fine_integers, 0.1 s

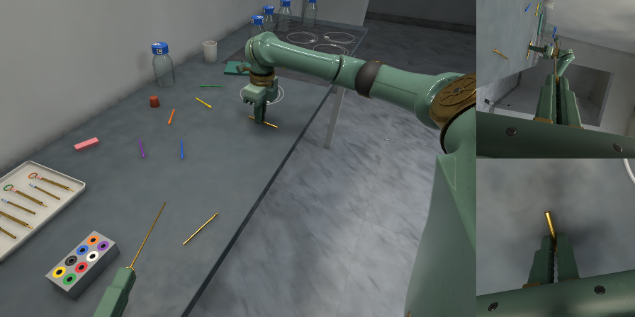R 513 -504 13, 0 0 -100, -38 -92 1, 6. L 597 95 129, 8 -100 -1, 1 -1 100, 2. Camera 403 254 517, 17 -74 -66, -97 -23 0
51257,-50449,1312,30767,-6100,-22,615,59673,9528,12865,15784,650,552,249

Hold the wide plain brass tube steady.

51362,-50311,4333,30601,-6865,-11,16,59677,9530,12871,15781,649,551,0
